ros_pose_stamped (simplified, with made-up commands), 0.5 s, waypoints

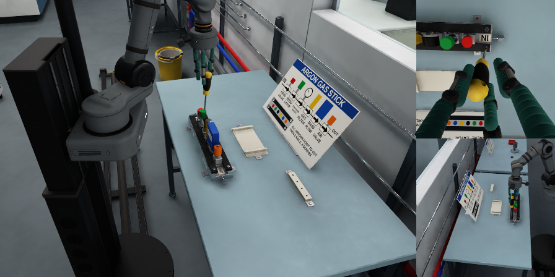R 355 360 218, 0 1 -100, -86 51 0, 37. Base. Camera 384 -911 846, -1 81 -59, 100 1 0
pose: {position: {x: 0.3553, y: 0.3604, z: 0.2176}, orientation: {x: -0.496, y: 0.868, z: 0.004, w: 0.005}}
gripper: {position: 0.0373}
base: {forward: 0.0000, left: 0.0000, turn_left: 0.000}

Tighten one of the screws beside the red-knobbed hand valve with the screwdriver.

pose: {position: {x: 0.3542, y: 0.3602, z: 0.2135}, orientation: {x: 0.075, y: 0.997, z: 0.003, w: 0.005}}
gripper: {position: 0.0284}
base: {forward: 0.0000, left: 0.0001, turn_left: 0.000}
